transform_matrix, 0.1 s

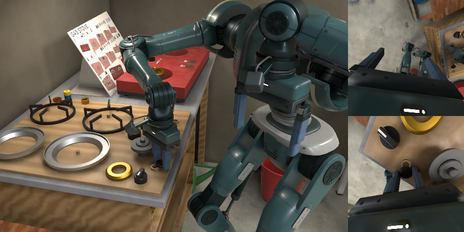R 385 -29 29, 0 1 -100, 20 -98 -1, 32. L 315 272 269, 0 0 -100, 22 -98 0, 110. Base. Camera 699 643 586, -41 -78 -48, -89 46 0
right matrix: 0.980 0.201 -0.004 0.385 0.201 -0.980 0.007 -0.029 -0.002 -0.008 -1.000 0.029; gripper: 0.032
left matrix: 0.976 0.216 0.000 0.315 0.216 -0.976 -0.003 0.272 -0.001 0.003 -1.000 0.269; gripper: 0.110
base: 0.000 0.000 0.000

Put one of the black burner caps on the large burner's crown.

right matrix: 0.980 0.201 -0.005 0.385 0.201 -0.980 0.006 -0.033 -0.004 -0.007 -1.000 0.045; gripper: 0.000
